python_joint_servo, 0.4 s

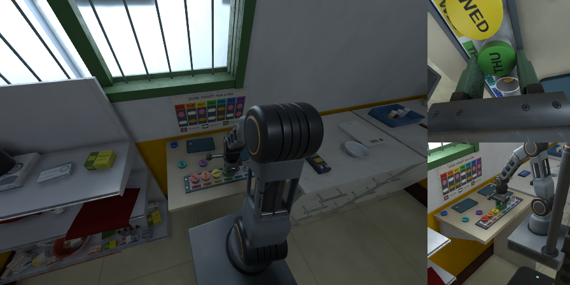R joints 10 11 135 1 34 -89, 369 -52 37, 0 1 -100, 98 -19 0, 45. Torso joints 480. Base. Camera 17 142 649, 66 -21 -72, -30 -95 0
arm.servo_j([0.170, 0.196, 2.355, 0.012, 0.593, -1.559])
arm.gripper.move(0.045)
torso.move(0.480)
base.move(0.000, 0.000, 0.000)

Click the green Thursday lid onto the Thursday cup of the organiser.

arm.servo_j([0.170, 0.197, 2.355, 0.012, 0.591, -1.559])
arm.gripper.move(0.060)
